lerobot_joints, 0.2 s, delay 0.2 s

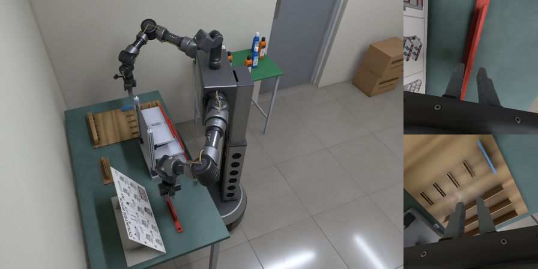R joints 106 33 -126 95 -60 12 -23, 552 -286 1039, 0 4 -100, -10 -99 -4, 20. L joints 96 78 -124 120 -65 -13 -125, 332 486 952, 0 0 -100, -96 -27 0, 22. Torso joints 861. Base. Camera 320 1462 2428, -10 -69 -72, -99 12 3
{"right_j1.pos": 106.4, "right_j2.pos": 32.9, "right_j3.pos": -125.6, "right_j4.pos": 95.5, "right_j5.pos": -60.4, "right_j6.pos": 12.5, "right_j7.pos": -23.0, "right_grip.pos": 18, "left_j1.pos": 95.8, "left_j2.pos": 77.9, "left_j3.pos": -123.8, "left_j4.pos": 120.3, "left_j5.pos": -64.8, "left_j6.pos": -12.5, "left_j7.pos": -125.2, "left_grip.pos": 20, "t1.pos": 860.9, "forward.pos": 0.0, "left.pos": 0.0, "turn_left.pos": 0.0}

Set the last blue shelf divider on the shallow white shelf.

{"right_j1.pos": 95.5, "right_j2.pos": 31.4, "right_j3.pos": -125.9, "right_j4.pos": 76.5, "right_j5.pos": -58.2, "right_j6.pos": 12.4, "right_j7.pos": -55.1, "right_grip.pos": 18, "left_j1.pos": 95.6, "left_j2.pos": 77.9, "left_j3.pos": -123.8, "left_j4.pos": 120.1, "left_j5.pos": -64.5, "left_j6.pos": -12.6, "left_j7.pos": -125.4, "left_grip.pos": 20, "t1.pos": 861.9, "forward.pos": -0.1, "left.pos": 0.0, "turn_left.pos": 0.0}
